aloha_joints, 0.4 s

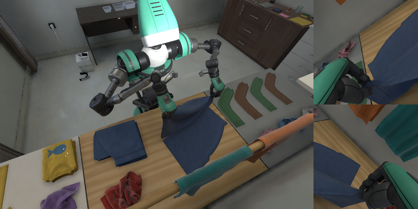R joints 83 57 -48 128 66 -102 59, 454 -175 1080, 0 0 -100, 100 0 0, 0, tips 14 38 125, 20 53 126, 4 51 125, -12 47 122, -28 49 109. L joints 55 74 -41 137 57 -82 57, 439 224 967, 0 -1 -100, -100 0 0, 1, tips 16 -37 125, 22 -54 127, 6 -53 126, -12 -47 122, -27 -49 110. Torso joints 227. Base. Camera 778 -476 1738, -50 34 -80, 55 83 1
[0.957, 1.288, -0.712, 2.391, 0.989, -1.430, 0.990, 0.01, 0.016, -0.037, 0.125, 0.022, -0.054, 0.127, 0.006, -0.053, 0.126, -0.012, -0.047, 0.122, -0.027, -0.049, 0.110, 1.448, 0.987, -0.833, 2.233, 1.160, -1.775, 1.023, 0.00, 0.014, 0.038, 0.125, 0.020, 0.053, 0.126, 0.004, 0.051, 0.125, -0.012, 0.047, 0.122, -0.028, 0.049, 0.109, 0.227, 0.000, 0.000, 0.000]

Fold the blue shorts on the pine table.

[0.958, 1.287, -0.711, 2.390, 0.991, -1.432, 0.988, 0.00, 0.019, -0.075, 0.106, 0.019, -0.030, 0.115, 0.005, -0.042, 0.120, -0.012, -0.047, 0.122, -0.027, -0.050, 0.110, 1.447, 0.988, -0.833, 2.232, 1.162, -1.775, 1.022, 0.00, 0.020, 0.074, 0.106, 0.019, 0.031, 0.116, 0.005, 0.042, 0.120, -0.012, 0.048, 0.122, -0.027, 0.049, 0.109, 0.227, 0.000, 0.000, 0.000]
